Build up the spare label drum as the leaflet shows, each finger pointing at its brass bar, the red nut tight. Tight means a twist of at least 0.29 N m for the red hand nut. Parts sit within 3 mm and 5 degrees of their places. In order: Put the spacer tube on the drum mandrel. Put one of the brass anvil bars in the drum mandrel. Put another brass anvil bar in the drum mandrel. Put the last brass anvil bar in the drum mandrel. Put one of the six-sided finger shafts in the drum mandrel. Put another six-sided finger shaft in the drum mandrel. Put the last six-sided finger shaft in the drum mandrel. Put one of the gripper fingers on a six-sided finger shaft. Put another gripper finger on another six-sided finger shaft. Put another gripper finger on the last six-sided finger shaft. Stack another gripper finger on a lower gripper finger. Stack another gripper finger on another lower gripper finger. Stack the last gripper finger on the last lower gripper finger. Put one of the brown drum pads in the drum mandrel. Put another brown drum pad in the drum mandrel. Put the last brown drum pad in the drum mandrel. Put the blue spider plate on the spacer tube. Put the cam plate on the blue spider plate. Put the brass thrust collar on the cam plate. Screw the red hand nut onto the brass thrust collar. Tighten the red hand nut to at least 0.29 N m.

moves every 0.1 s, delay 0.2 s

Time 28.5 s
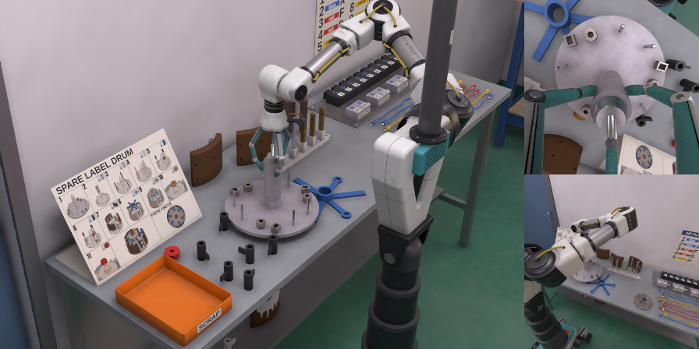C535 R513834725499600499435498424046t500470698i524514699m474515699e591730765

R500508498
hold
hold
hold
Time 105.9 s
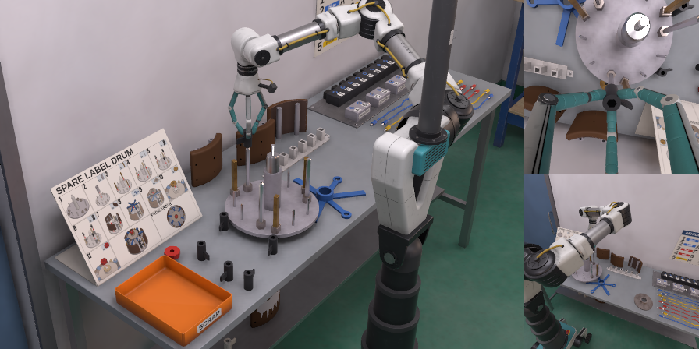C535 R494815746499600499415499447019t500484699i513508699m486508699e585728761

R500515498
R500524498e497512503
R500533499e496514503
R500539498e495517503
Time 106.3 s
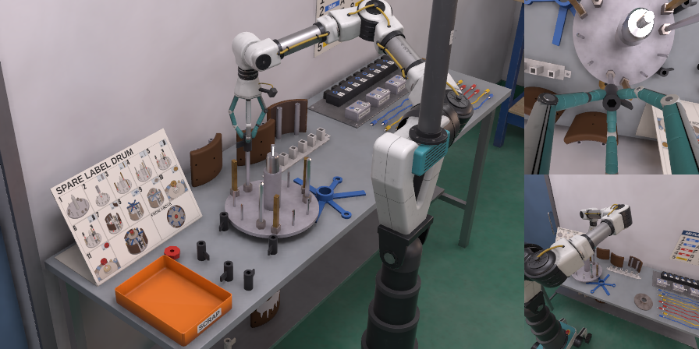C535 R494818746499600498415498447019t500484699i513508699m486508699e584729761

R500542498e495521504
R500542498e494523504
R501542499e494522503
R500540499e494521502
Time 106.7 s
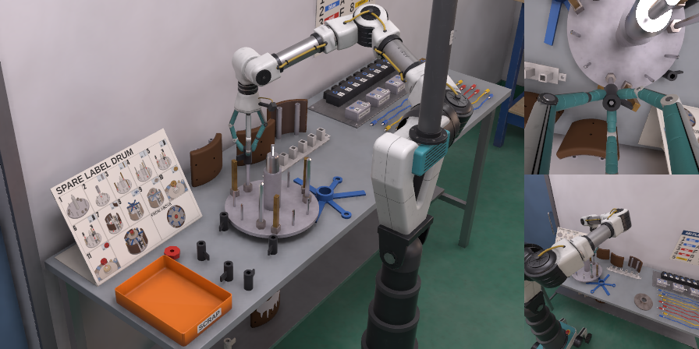C535 R494831746499600498415498447019t500484699i513508699m486508699e582735762

R500537499e495521502
R500528498e495516501
R500518498
R500508498
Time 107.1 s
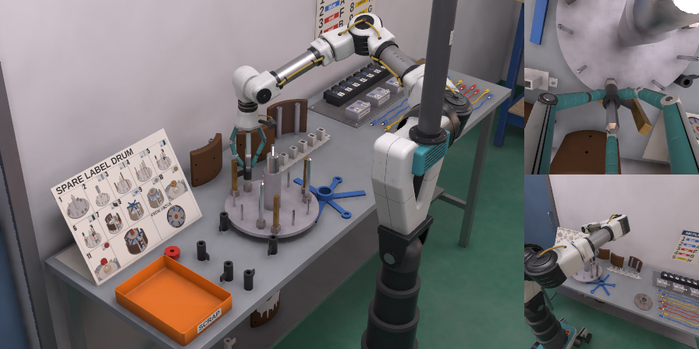C535 R494847746499600498415499447019t500484699i513508699m486508699e579743763

hold
Rt500516495i479487491m520489492
Rt500518493i476486489m523487490
Rt500520493i473484488m526485489
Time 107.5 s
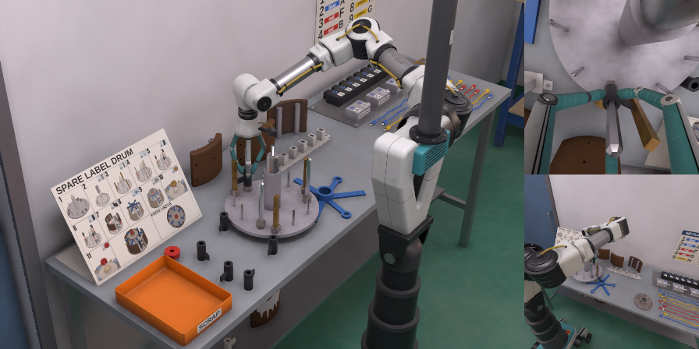C535 R494851746499600498415498447019t500484699i513507699m486508699e579744763

Rt500516495i478487491m521488492
Rt500505499i493495498m507496498
R500499499t500499500i501500500m499500500
Rt500498500i501501500m499501500
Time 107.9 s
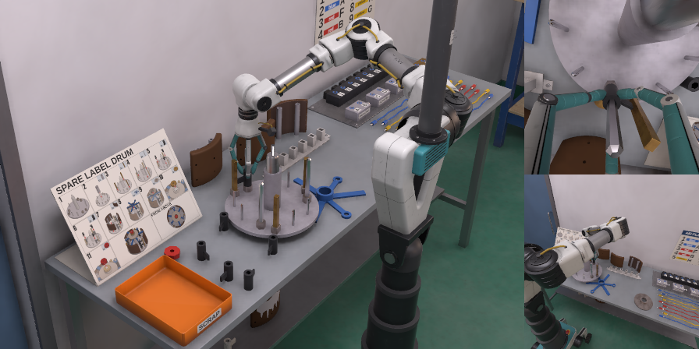C535 R494851746499600498415498447019t500485699i513508699m486508699e579744763

R501497499t500498500i501501500m498501500
R501492498t500498500i502501500m498501500
R501484498t500495500i506503500m495503500
R500471498t500490500i510506500m491505500
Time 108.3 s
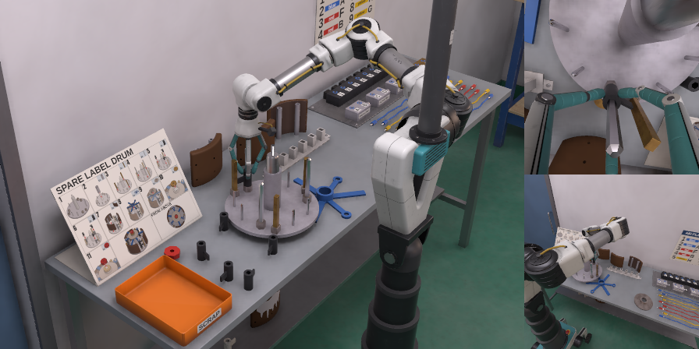C535 R494850746499600498415498447024t500481699i516509700m483510699e579744763

R500459499t500490500i509506500
R500447499e508476498
R500442498m498501500e508472496
R499446495e505475495
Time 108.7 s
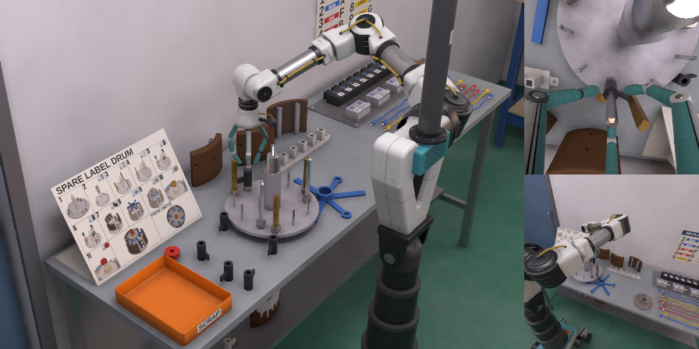C535 R494840746499600498415498447045t500471699i525515700m475515699e581740763

R497457490500501499500e501481494
R491474478500504499500e490489491
R483488463500507499500e478492485
R476503448500510500500e468497480
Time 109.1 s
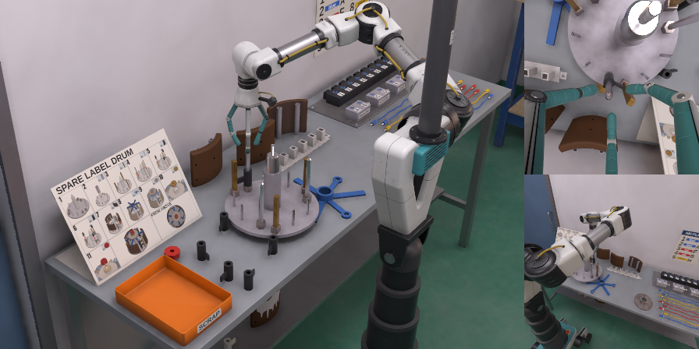C535 R493822744499600499415498448048t500470699i526516700m474515699e582730760

R471511438500512500500e461500475
R470519434500513500500e458505472
R470523433500513500500e456509469
R471527434500513500500e455513466
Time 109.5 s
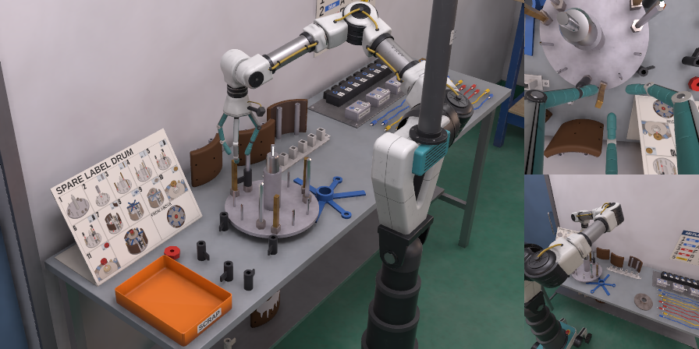C535 R484825725499600499408499460048t500470699i526516700m474515699e569729752

R471529435500513500500e456515463
R471530436500512501500e457518461
R472533436500512501500e459522459
R472535438500512501500e462524457
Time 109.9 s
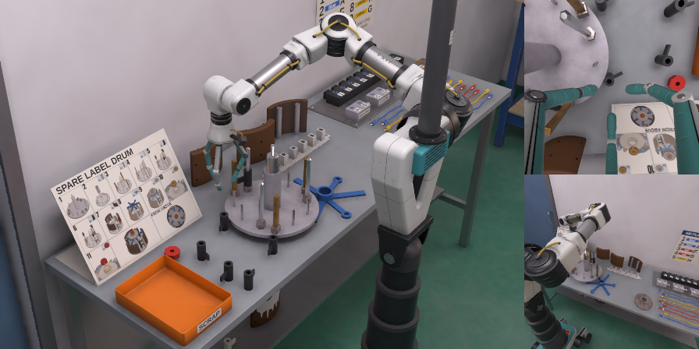C535 R474835702500600499403500474048t500470699i526516700m474515699e553734739

R474538440500512501500
R477538448500510501500
R481538457500508501500
R488533473500505501500
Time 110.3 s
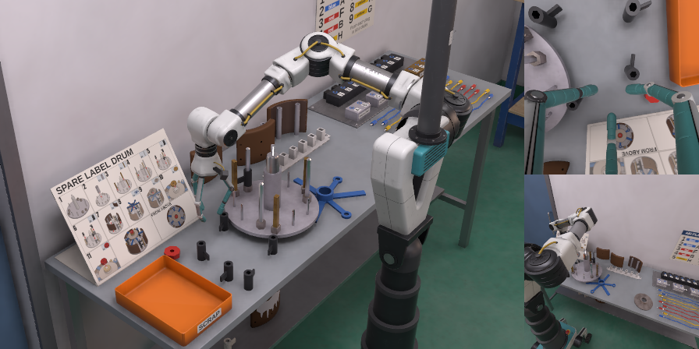C535 R464848682500600499401500488048t500470699i526516700m474515699e540743723

R494526486
R499515495
hold
hold
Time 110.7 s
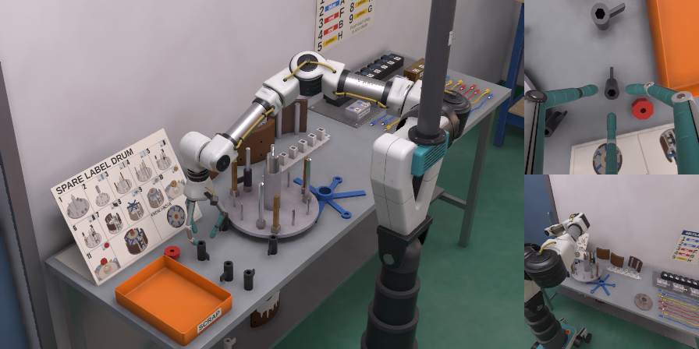C535 R461858675499600499400499493048t500470699i526516700m474515699e536750717

R500499499500500500500
hold
hold
R501506499t500502500i497498499m502499500e498502497
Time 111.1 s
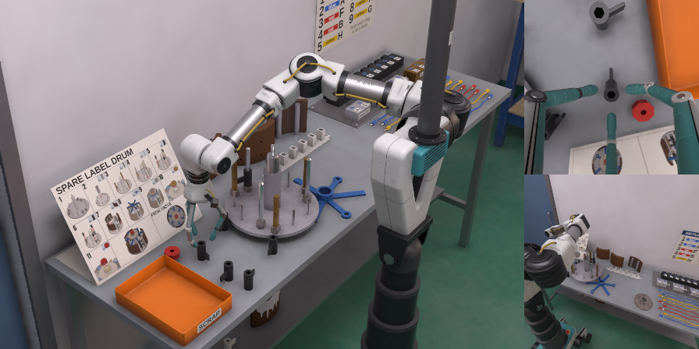C535 R461859675499600499400499493048t500470699i526516700m474515699e536751717

R501514499t500504500i495497499m504498500
R501519499t500504500i496497500
R501519499t500504500i496498500m504498500
R500512499t500504500i496498500m504498500
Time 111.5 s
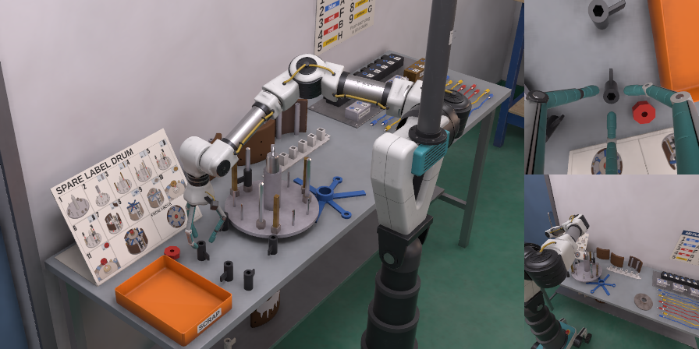C535 R461863675499600499400499493040t500473699i522513699m477513699e536753716

Rt500504500i496498500m504498500
R500500500501500500500t500504500i496498500m504498500
Rt500504500i496498500m503498500
Rt500504500i496498500m503498500
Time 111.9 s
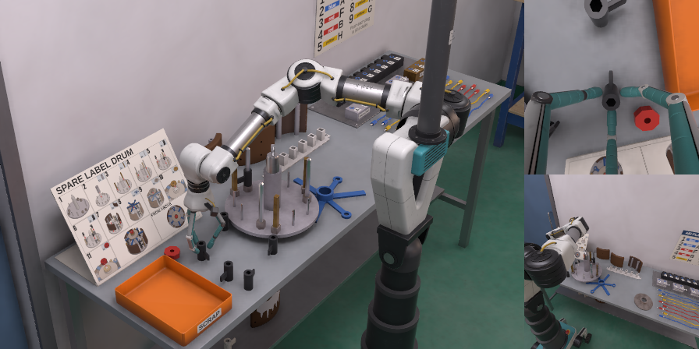C535 R461866675499600499400499493029t500479699i518511699m482511699e535755715

R501499499t500504500i496498500m503498500
Rt500504500i496497500m503498500
Rt500499500i501500500m504498500
Rt500504499i495496498m505497498
Rt500513495i484490493m515491494
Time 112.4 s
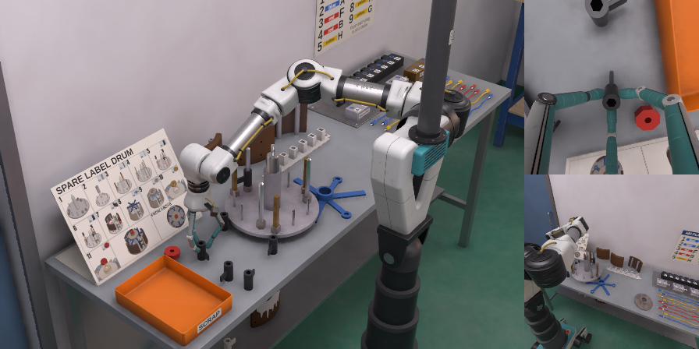C535 R461866675500600500400500493022t500482700i514509700m485509699e535755715

Rt500517494i479488491m517490492
Ri480489492m517490493
R500499499t500514496m517489493
Ri481488492
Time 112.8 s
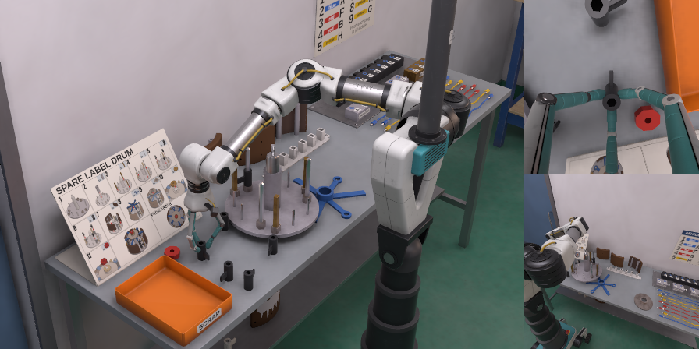C535 R461866675500600500400500493019t500484698i514509699m487508699e535755715

hold
hold
R501492499
R502483500500499500500
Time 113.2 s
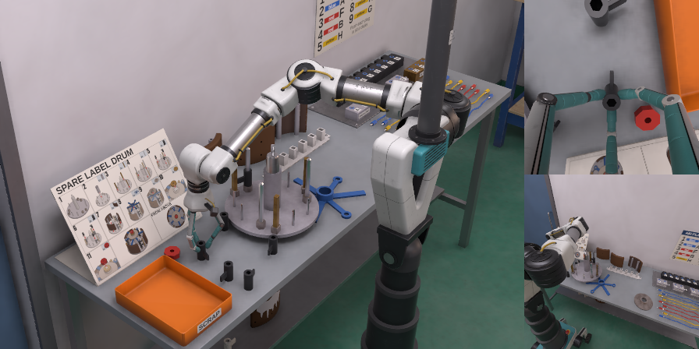C535 R461866675500600500400500493019t500484699i513509699m486508699e535755715

R507470503500498500500
R514460507500496500500e511471517
R524450511500493500500e517462525
R531444516500490500500e524457531
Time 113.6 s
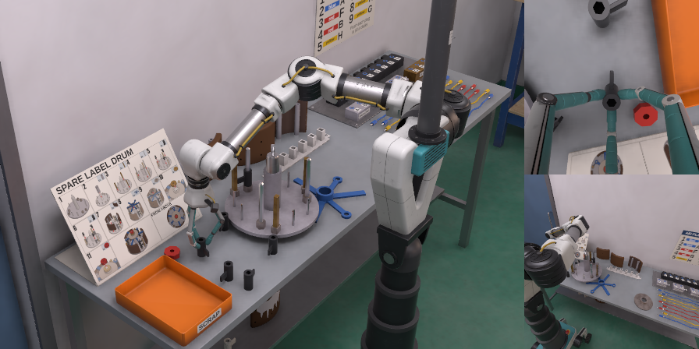C535 R461861675500600500400500492019t500484699i513509699m486508699e536752717

R537441518500488499500e530458535
R540443521500487499500t500516494i479486491m520489491e534460535
R542444521500487499500t500519493i476485489m523487490e537463534
R544445522500486499500t500521492i474484487m526486488e541464533
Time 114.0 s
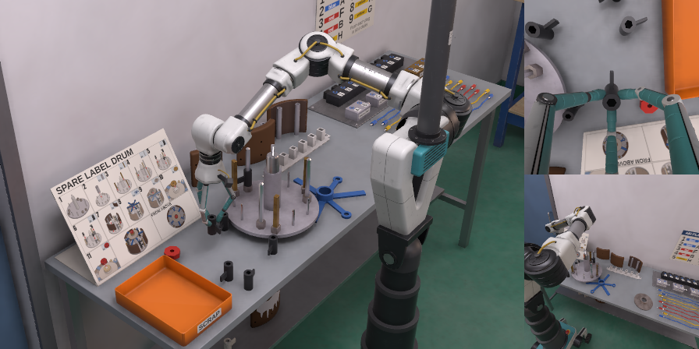C535 R472841681499600500402499479019t500484699i513509699m486508699e547734730

R545446523500486499500t500520493i473483488e543469532
R546449523500485499500m525485489e545473531
R545454523500485498500e545478529
R542462521500486498500e542483526
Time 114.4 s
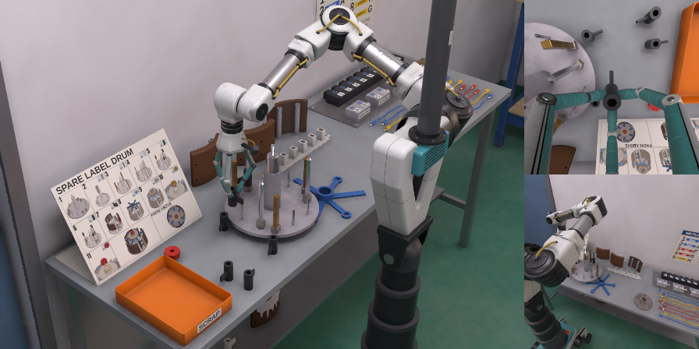C535 R485824688499600500406499466018t500485698i513509699m487509699e558724739

R535477517500489498500e534491521
R526492513500492499500
R515505507500495499500t500516495i477486490m521487491
R506510502t500513496i481488492m517489493
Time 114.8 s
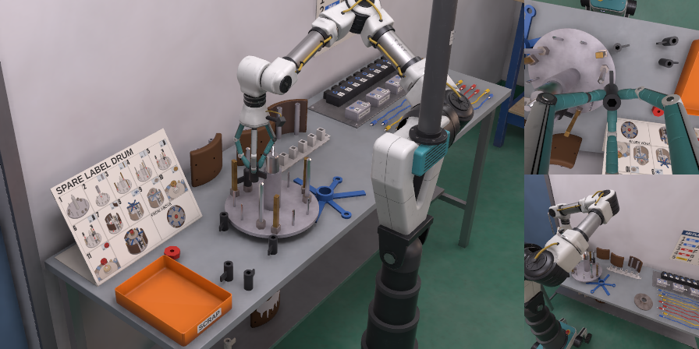C535 R501810697499600499414499449018t500485698i513508699m487508699e575717750

hold
R500504498
hold
hold
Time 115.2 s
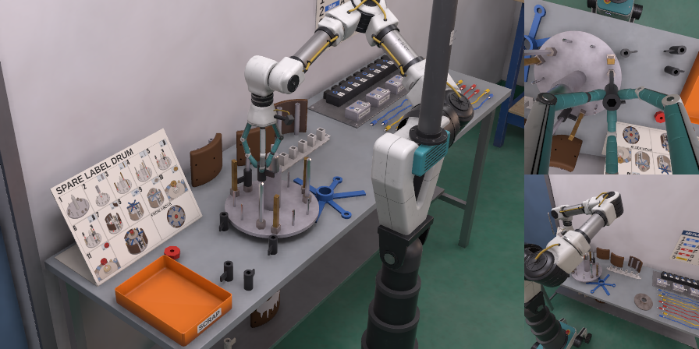C535 R504813699500600499415499447019t500484699i513509699m487508699e576718751

hold
R500502499500499500500
R499505499
R499508499
R499509499
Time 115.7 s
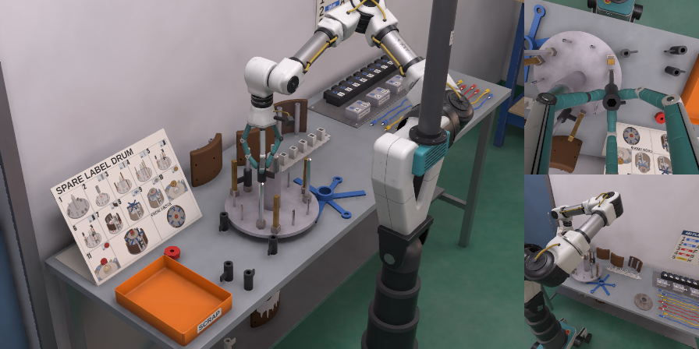C535 R504814699500600499416500446019t500484699i513509699m487508699e576719751

R500511499
R500516498
R501525498e494511502
R500534498e492514502
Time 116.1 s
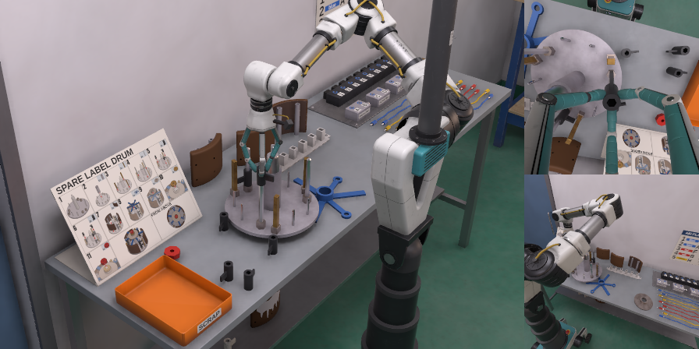C535 R504818699500600499416500446019t500484699i513509699m487508699e575721752

R500539499
R500541499
R501542498
R501542498
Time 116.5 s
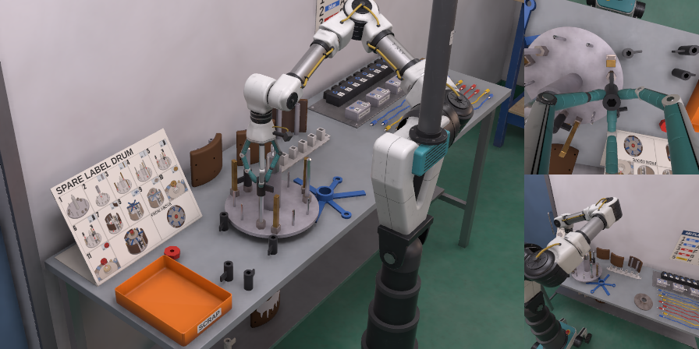C535 R504828699500600499416500446019t500484699i513509699m487508699e572725752

R501540498
R500536499e491519500
R500528499
R500518499
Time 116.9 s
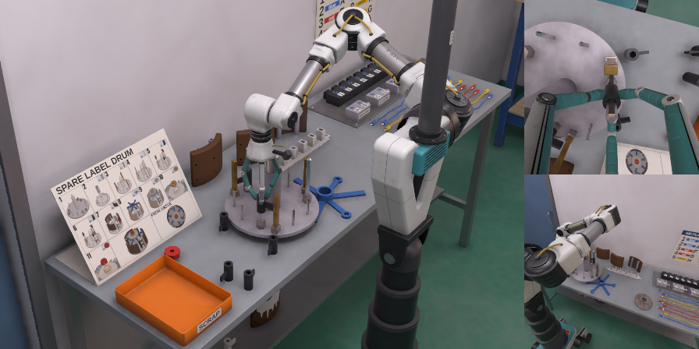C535 R504843699500600499416500446019t500484699i513509699m487508699e569733753

R501509498
hold
Rt500515495i480487491m519489492
Rt500517494i477486490m522488490
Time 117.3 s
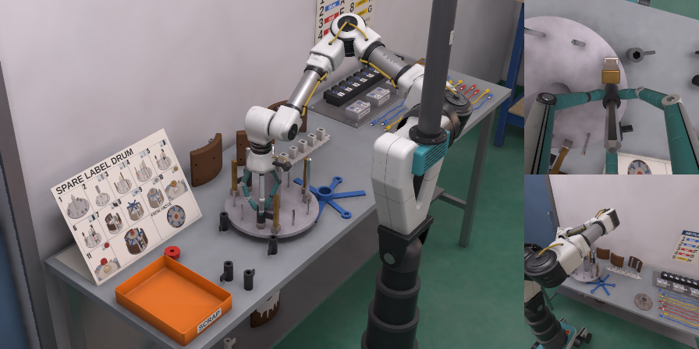C535 R504850699500600499416500446019t500484699i513508699m487508699e567737753

Rt500519493i474484488m525486489
Rt500515495i480488492m520489492
Rt500505499i493496498m507496498
R500499499t500499500i501500500m499500500
Rt500499500i501501500m499501500
R500497499t500498500i501501500m498501500
R500492499t500498500i502501500m498501500
R500485498t500494500i505503500m495503500
R500474498t500489500i510505500m490505500
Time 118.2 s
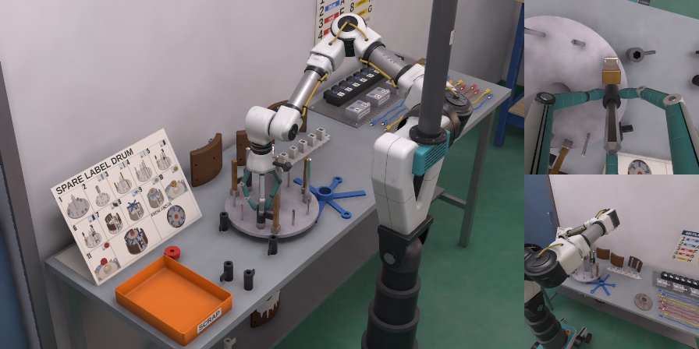C535 R504850699500600499416499446023t500482699i515510699m485509699e567737753

R500464498
R500451498e513475500
R501444498i502501500e515469498
R501445497
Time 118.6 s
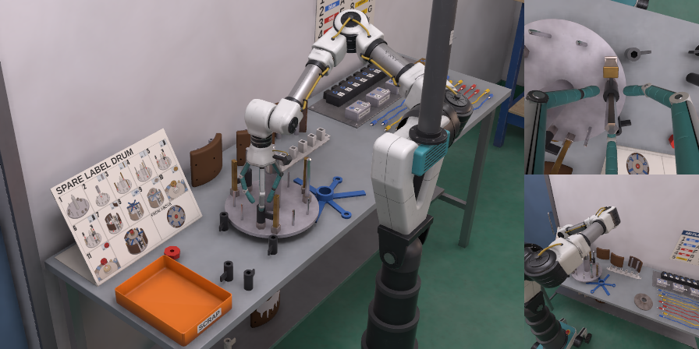C535 R504841699500600499416499446045t500471699i525515699m475514699e570731753

R500454493500501500500
R497471482500504499500
R495488469500507499500
R492506453501510500500
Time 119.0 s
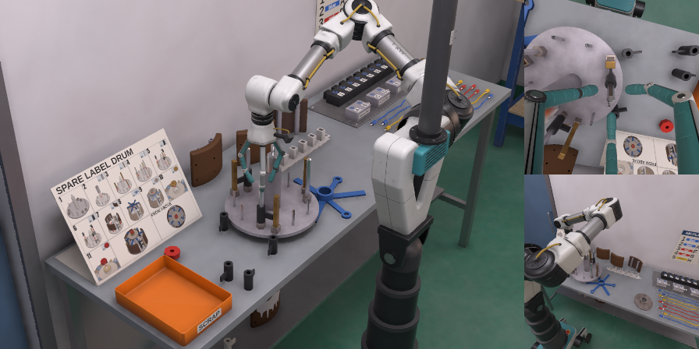C535 R504824698499600499416499446047t500470699i526515699m474515699e573722751

R491518442501513500500e463501468
R490528437500514500500e458506463
R490533437500514500500e458510461
R490537438500514501500e459515460
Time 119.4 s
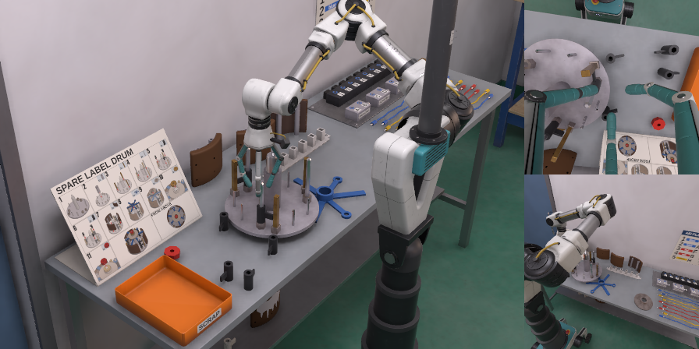C535 R502825685500600500410500455047t500470699i526515699m474515699e565722744

R492540439500514501500e460519458
R491542441499514501500e463523458
R492543444499513501500
R493542452499511501500
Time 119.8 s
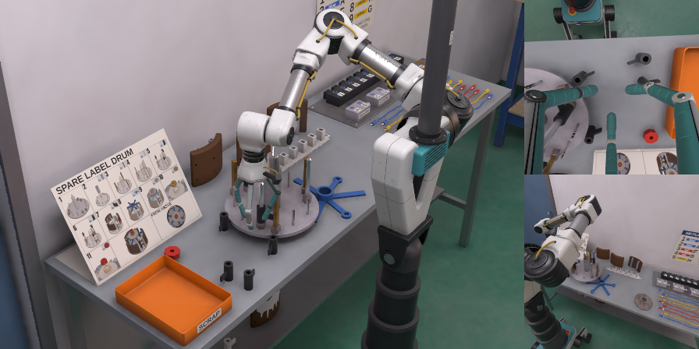C535 R498839661500600500404500473047t500470699i526515699m474515699e546728725

R494539460500509501500
R497532474
R499524486e491522492
R500514495
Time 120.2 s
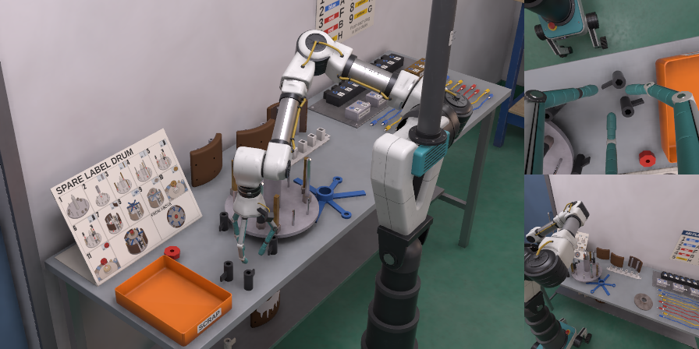C535 R495853645500600500401500486047t500470699i526515699m474515699e537737712

hold
hold
hold
R500507500t500501500i498499500m501499500
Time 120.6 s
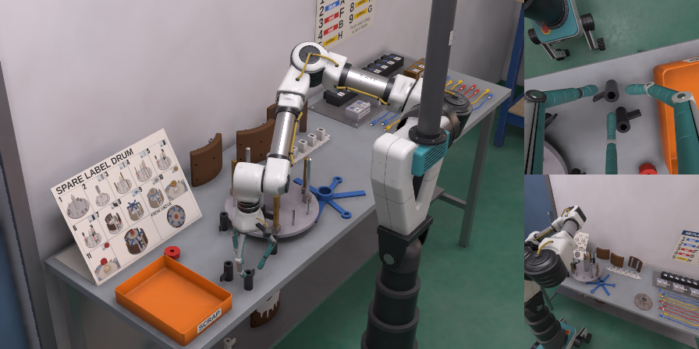C535 R495859643500600500401500487047t500470699i526515699m474515699e536741712

R500514501t500503500i496498500m503498500e499520507
R500520500e498529508
R500519500t500503501i496498501m503499501e499529509
R500513500t500503501i496497501m503499501e499518504
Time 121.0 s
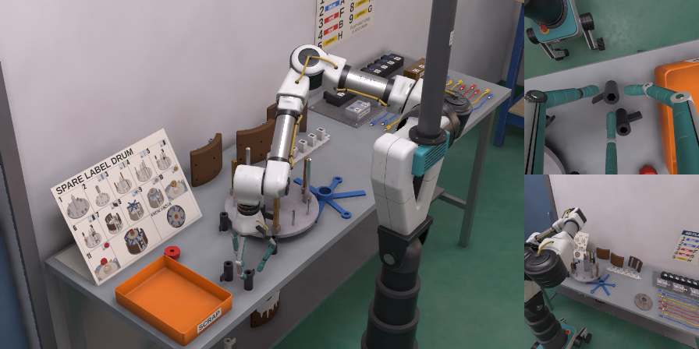C535 R495863643500600500401500487041t500473699i523514699m477513699e535746714

Rt500504500i496497500m504498500e500507502
Rt500505500i495497500m505497500
Rt500505500i494497500m505497500
Rt500505500i495497500m504498500
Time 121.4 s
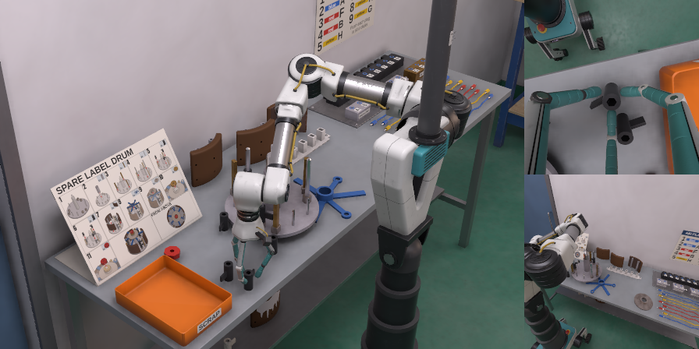C535 R495866643499600500401499487031t500477699i518510700m481511699e535750714

Rt500505500i494497500m505497500
Rt500505500i494497499m504497500
Rt500501500i497498499m501499500
Rt500509497i488492495m511494496
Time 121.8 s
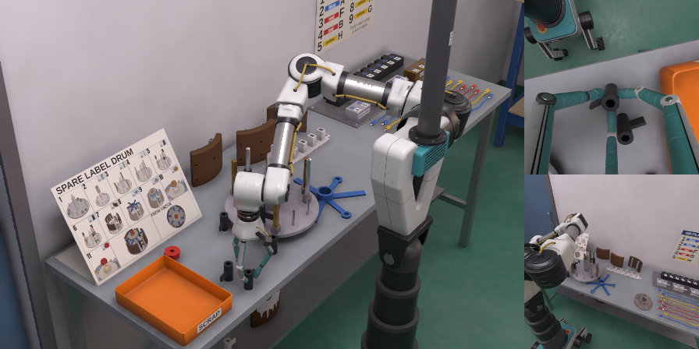C535 R495866643499600500401499487021t500482700i513508701m485509700e535750714

Rt500517493i478486489m522488490
Rt500523491i472483486m529484486
R500498498i472483486m528484487
R501492499t500521492
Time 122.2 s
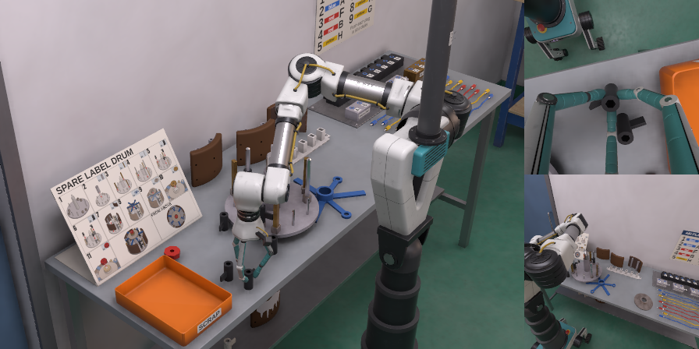C535 R495866643499600500401499487018t500484699i512508700m486508699e535750714

R503484501
R510474508500499500500
R518467516500497500500
R529462526500495500500e523469535
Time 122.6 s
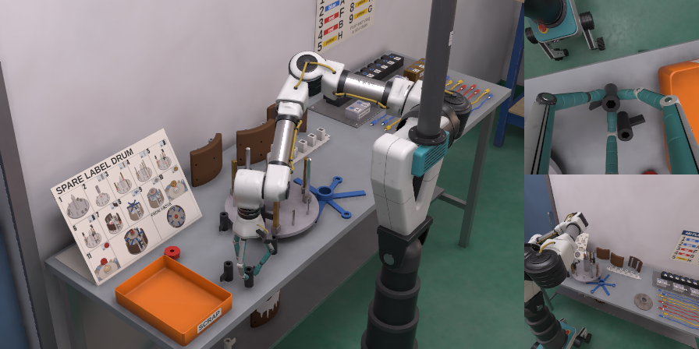C535 R496862644499600500401499487018t500484698i512508700m486509699e536747716

R537459535500494500500e530465540
R541459541500493499500e537466546
R542460545500492499500e543469548
R540461548500492499500e548471547
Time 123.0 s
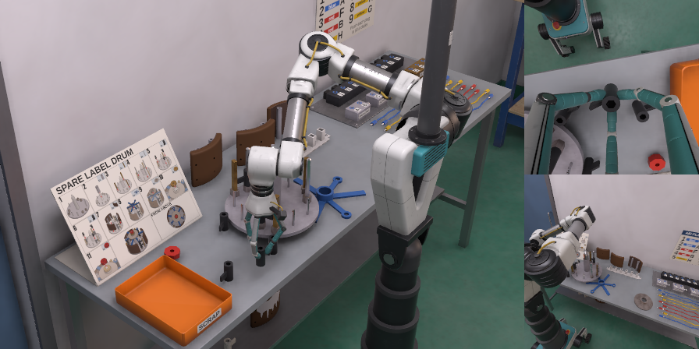C535 R507848655499600499402499480018t500484698i512508700m486509699e546736729

R539462550500492499500e554472546
R537464552500492499500e558476544
R534465553500492499500
R531465555501491499500
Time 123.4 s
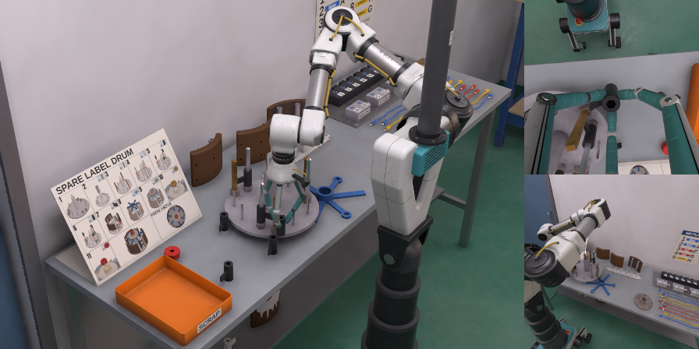C535 R521835673499600499404498471018t500484698i512508700m486509699e564726746

R529466557501491499500
R527467559501491499500
R524468560501492499500t500520493i473482486m528484487e572496528
R521469561501492499500e570498522
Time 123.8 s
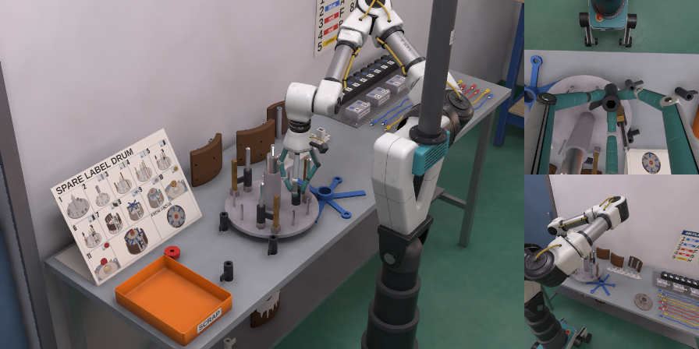C535 R531824693499600499408498461018t500484698i512508700m486509699e588721760

R518471562501492499500e566503518
R515475561501492499500e560508515
R512479559501492499500e551511511
R509487549501493499500e538511508
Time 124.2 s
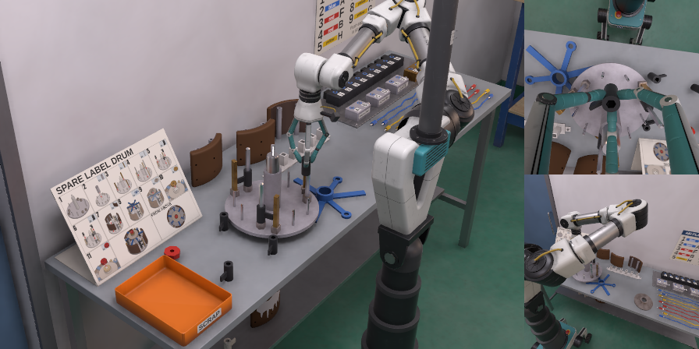C535 R538814715499600498412498452018t500484698i512508700m486509699e612722767

R505495537501495499500
R502503521
R501509509
R500508501
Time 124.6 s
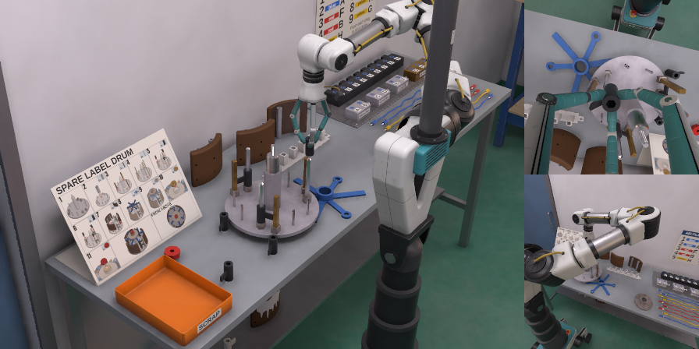C535 R540811730500600498416499446018t500484698i512508700m486509699e622726769

hold
hold
hold
hold
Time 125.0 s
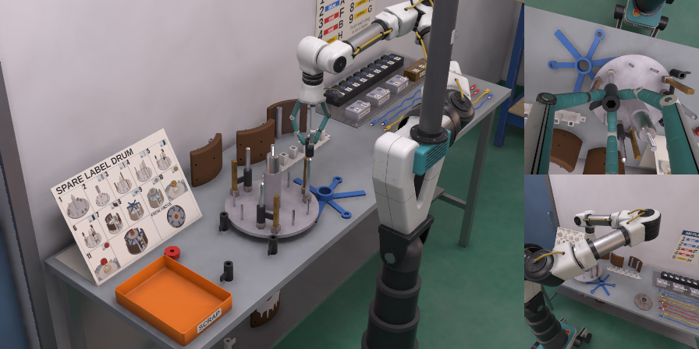C535 R540814731500600499416500446018t500484698i512508700m486509699e622727770

hold
R501502498501499502500
R501505498501499503500
R501508498501499503500
R501508498
R500511498
